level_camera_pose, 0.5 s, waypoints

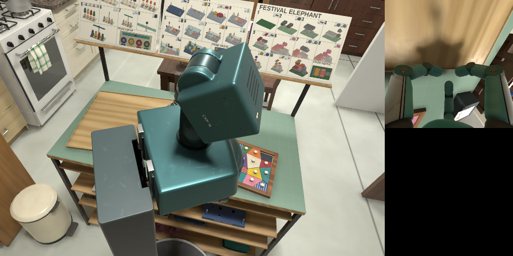R -12 888 933, -2 89 45, 35 -41 84, 28, tips 0 -22 136, 19 11 136, -20 11 137. Base. Camera 965, 5 71 70, 100 -8 0
R497722483498589545535459584028t500500500i500500500m500500500 B500500500

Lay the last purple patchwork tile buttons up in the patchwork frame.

R470725459495599514582496558029
